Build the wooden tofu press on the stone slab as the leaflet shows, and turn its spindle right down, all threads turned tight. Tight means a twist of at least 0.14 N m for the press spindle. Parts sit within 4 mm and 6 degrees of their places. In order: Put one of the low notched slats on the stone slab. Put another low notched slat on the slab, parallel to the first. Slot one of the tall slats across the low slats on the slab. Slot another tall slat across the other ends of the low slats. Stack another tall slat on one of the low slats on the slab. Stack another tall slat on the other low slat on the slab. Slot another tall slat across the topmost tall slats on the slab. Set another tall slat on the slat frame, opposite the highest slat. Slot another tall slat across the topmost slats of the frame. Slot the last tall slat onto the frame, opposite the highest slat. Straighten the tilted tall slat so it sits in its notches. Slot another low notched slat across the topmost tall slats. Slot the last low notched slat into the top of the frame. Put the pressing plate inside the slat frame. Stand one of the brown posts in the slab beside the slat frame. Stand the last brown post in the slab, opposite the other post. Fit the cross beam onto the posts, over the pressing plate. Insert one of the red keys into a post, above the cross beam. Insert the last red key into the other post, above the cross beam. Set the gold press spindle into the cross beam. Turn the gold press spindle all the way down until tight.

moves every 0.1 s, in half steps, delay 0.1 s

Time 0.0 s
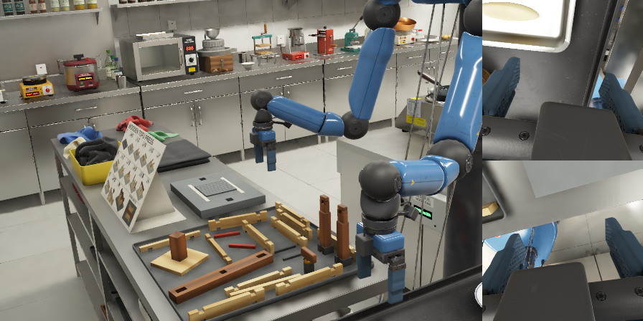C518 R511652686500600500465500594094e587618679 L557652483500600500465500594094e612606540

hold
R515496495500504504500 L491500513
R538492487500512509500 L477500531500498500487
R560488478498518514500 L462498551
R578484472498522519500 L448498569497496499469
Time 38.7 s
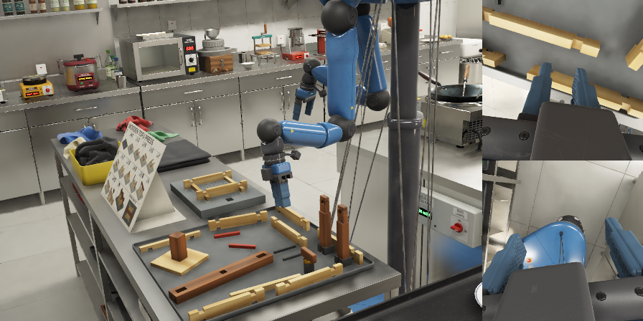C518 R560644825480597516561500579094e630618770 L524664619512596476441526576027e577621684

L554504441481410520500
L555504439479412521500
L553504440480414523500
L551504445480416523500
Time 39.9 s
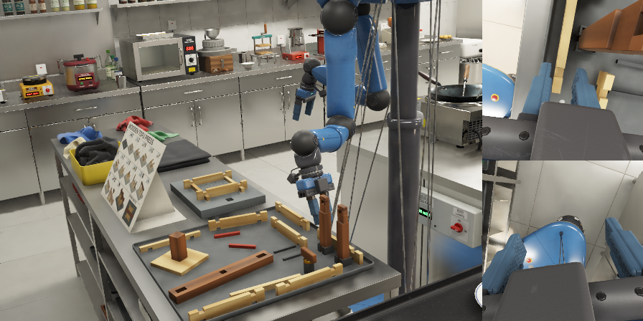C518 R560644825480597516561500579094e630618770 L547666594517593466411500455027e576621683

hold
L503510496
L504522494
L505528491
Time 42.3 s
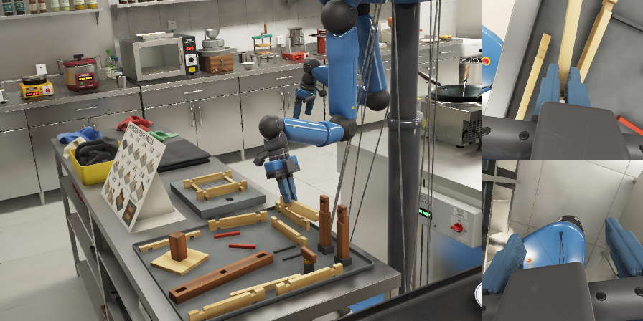C518 R560644825480597516561500579094e630618770 L521658624518594470419496441011e577621683

L401494591502502508500
L399494591501504506500
L398496590500506504500
L398496590500508504500
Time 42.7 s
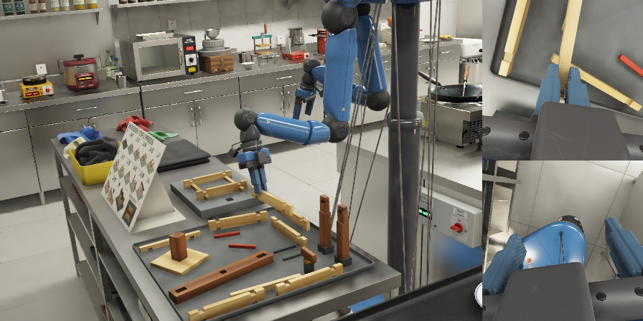C518 R560644825480597516561500579094e630618770 L500657644513594469418493443011e567620681

L399496591500508504500
L402496592501510502500
L405496593500510500500
L406494595499510498500
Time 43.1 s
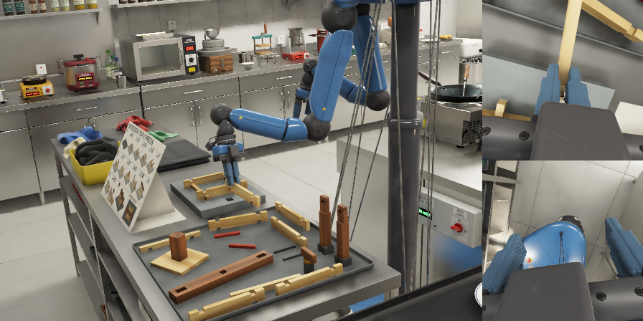C518 R560644825480597516561500579094e630618770 L478656664510594467414491449011e551617683

L409494598499510498500
L412492599500508496500
L414492600501508493500
L421492595501508493500
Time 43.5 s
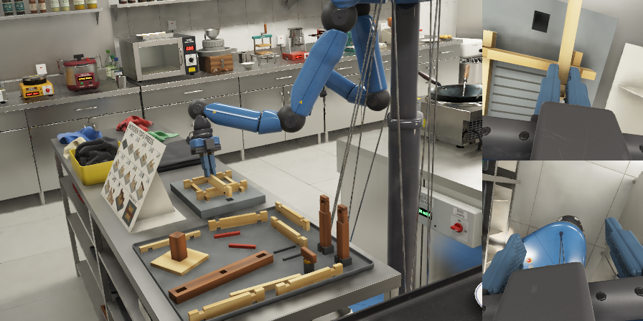C518 R560644825480597516561500579094e630618770 L459655686512593466411495455011e530608691

L431494588501506493500
L445502572502504495500
L460510552503502496500
L477516531501502497500
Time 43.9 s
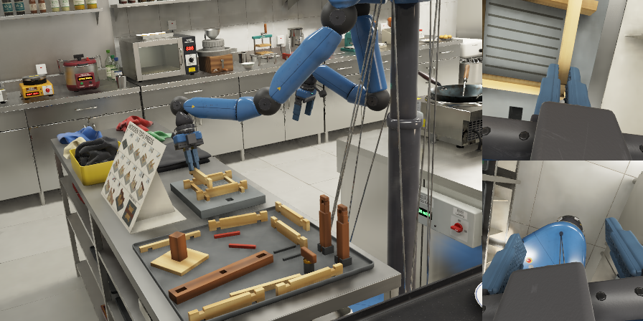C518 R559644825480597516561500579094e630618770 L447656702516593466410500457011e514594700

L487518515
L496512506
hold
L500500500
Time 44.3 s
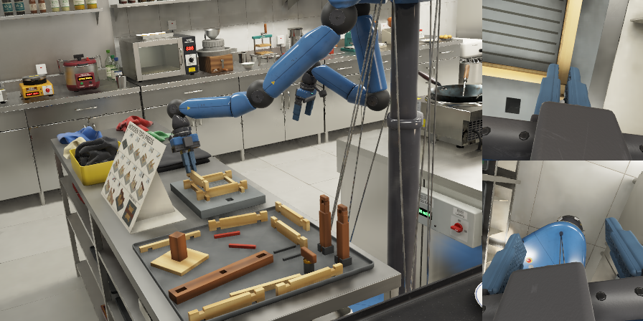C518 R560644825480597516561500579094e630618770 L445658704516593466409500458011e512591702

hold
hold
L500502500502500499500
L500504500
L500510500
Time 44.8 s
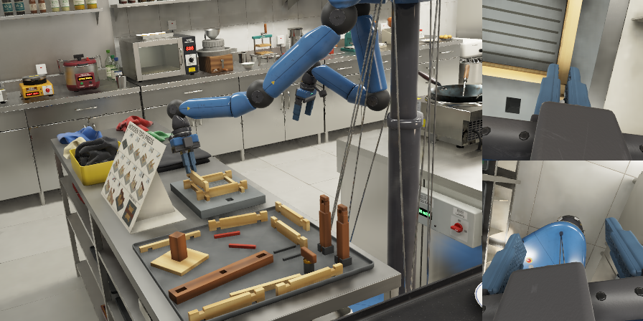C518 R560644825480597516561500579094e630618770 L445659704516593467409501458011e511591702

L500514500
L500516500
L500516500
L500514500
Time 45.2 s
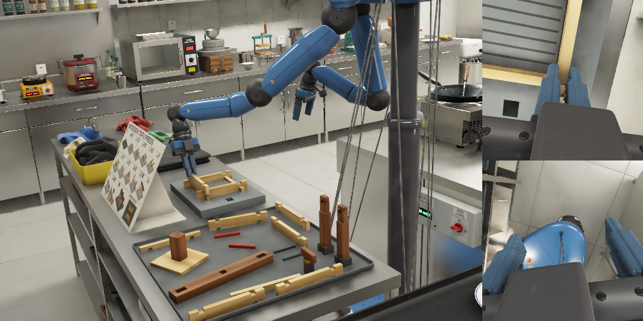C518 R560644825480597516561500579094e630618770 L445663704516593466409501458011e510589702

L500510500
L500506500
hold
hold
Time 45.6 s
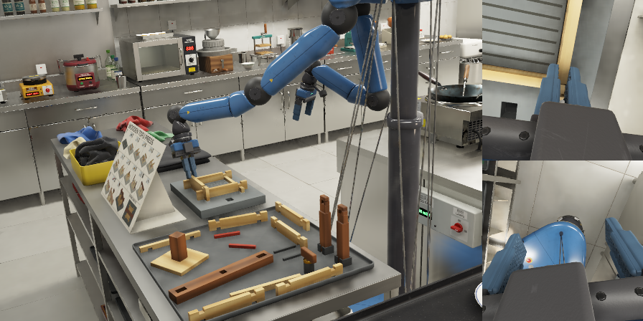C518 R560644825480597516561500579094e630618770 L445664704516593466409500458011e509588702

hold
L500504500502500499516
hold
L500494500502502499500
L502480495503504501500
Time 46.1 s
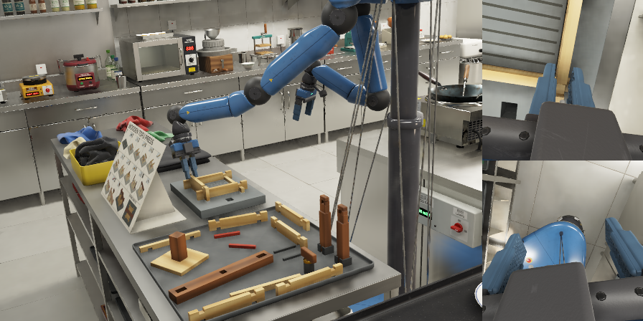C518 R560644825480597516561500579094e630618770 L445663704517593466409501459027e510589702

L509472476504510500500
L522472452505516497500
L534476427509526496500
L543484403511532495500
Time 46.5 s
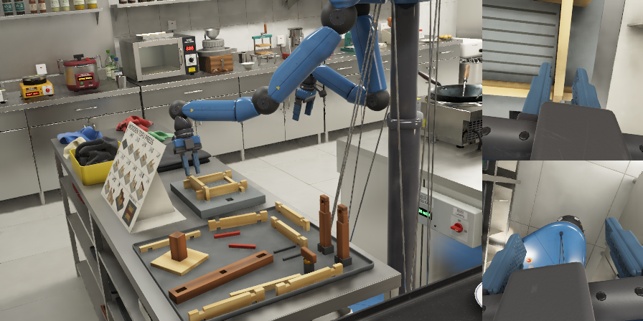C518 R560644826480597515561500579094e630618770 L449657694513594469404504471027e519600695

L548492387511536495500
L550498381511540495500
L549502378513542494500
L546504377513542494500
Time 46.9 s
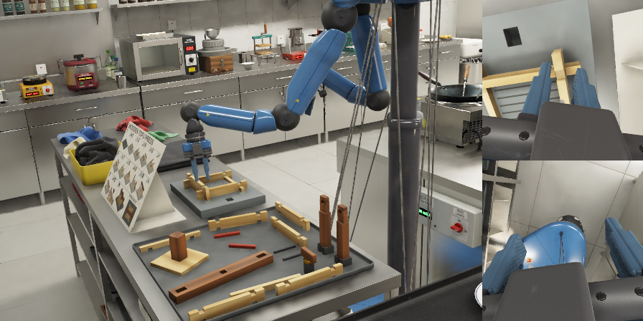C518 R560644825480597516561500579094e630618770 L459657669508597476400509500027e534610683

L544508378511542495500
L542510378509542496500
L538512378509540496500
L535514377509542496500
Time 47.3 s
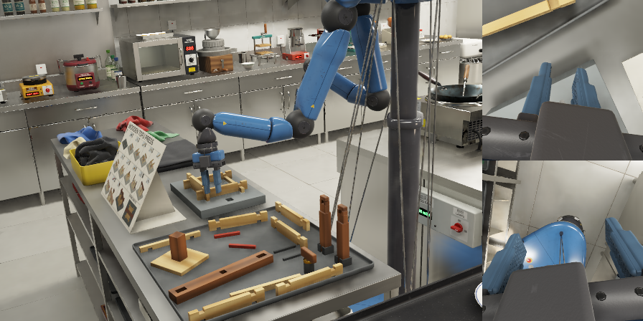C518 R560644825480597515561500579094e630618770 L469659642504598482406510532027e542614673

L532514375510542498500
L530514375510542498500
L527514375510542498500
L525516375510542498500
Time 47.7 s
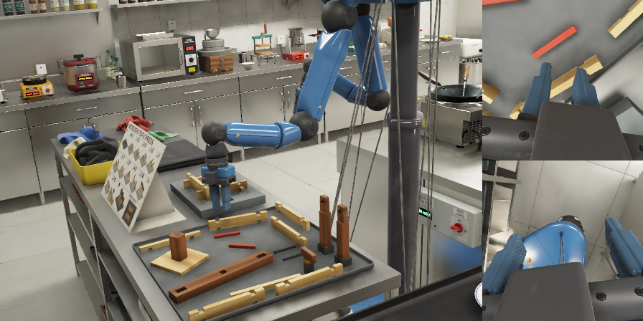C518 R560644825480597515561500579094e630618770 L475662614501599490421507561027e542611662

L524514376510542498500
L520512378508542498500
L516510389508538498500
L513508401506532499500
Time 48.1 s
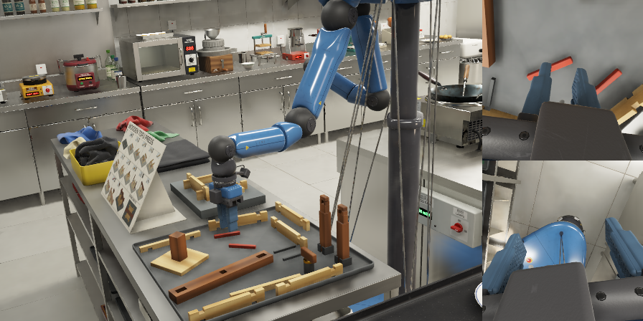C518 R560644825480597515561500579094e630618770 L480666588501600497444503583027e537602645

L509504425504524500500
L505502449503518501500
L502500475500510500500
L499498494
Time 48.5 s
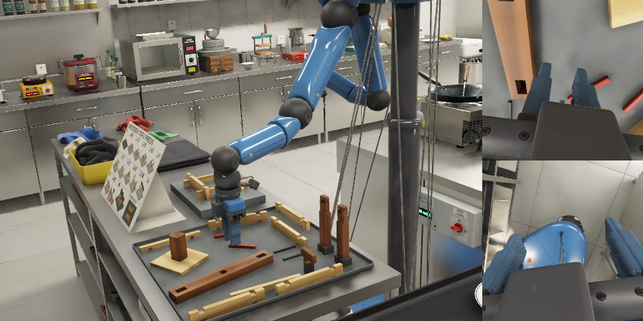C518 R560644825480597516561500579094e630618770 L482667575500600500456500590027e534594634

hold
L500500500500500500500
L500500500
hold
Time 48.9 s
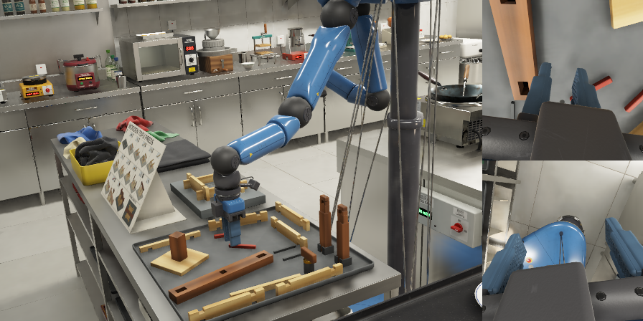C518 R560644825480597516561500579094e630618770 L482666575501600500456500590027e533594634

hold
hold
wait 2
L501500502
hold
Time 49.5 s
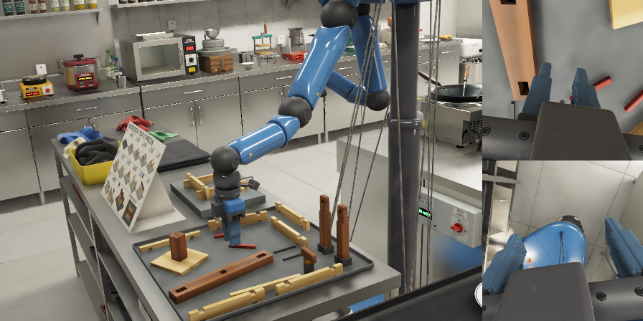C518 R560644825480597516561500579094e630618770 L482666575501600500456500590027e533594634

hold
L500498500
B499501500
B497506500
B495512500
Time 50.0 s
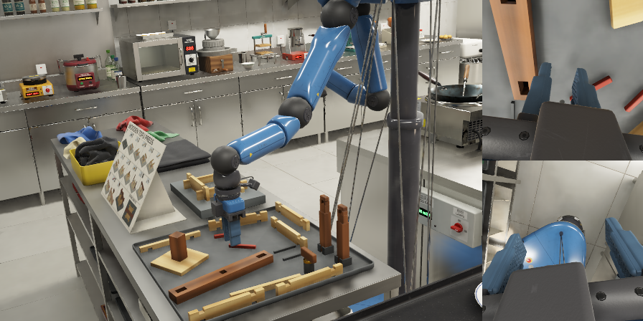C518 R560645825480597515561500579094e630618769 L482666575501600500456500590027e534594633

B492518500
B489524501
B486529501
B485533500
